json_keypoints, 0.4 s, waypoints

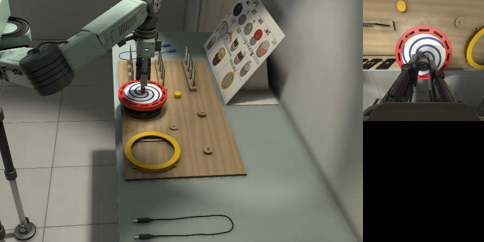R 617 -35 124, 0 -1 -100, 0 -100 1, 22. Base. Camera 510 -1135 826, 17 77 -61, 99 -15 9
{"arm": {"points": [616.8, -34.0, 244.2, 616.8, -13.9, 124.1, 616.6, -55.6, 124.3]}, "base": [0.0, 0.0, 0.000]}

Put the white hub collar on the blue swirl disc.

{"arm": {"points": [616.7, -35.3, 240.7, 616.9, -18.9, 120.6, 616.7, -52.2, 120.7]}}
